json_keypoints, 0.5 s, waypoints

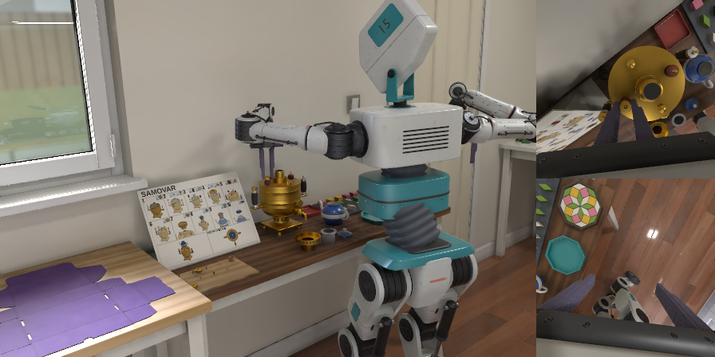R 220 -360 299, 0 0 -100, -85 -53 0, 128. L 534 294 242, 0 0 -100, -20 -98 0, 23. Base. Camera -1276 957 730, 91 -33 -25, -35 -93 -4
{"right": {"points": [220.0, -360.1, 418.6, 283.1, -320.6, 298.9, 157.5, -398.9, 298.3]}, "left": {"points": [533.6, 294.1, 362.5, 529.1, 272.9, 242.5, 537.9, 315.1, 242.5]}, "base": [0.0, 0.0, 0.000]}

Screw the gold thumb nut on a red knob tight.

{"right": {"points": [220.0, -359.9, 418.5, 283.1, -320.3, 298.8, 157.5, -398.7, 298.2]}, "left": {"points": [533.5, 294.0, 362.0, 530.7, 267.0, 242.1, 536.0, 320.8, 242.0]}}
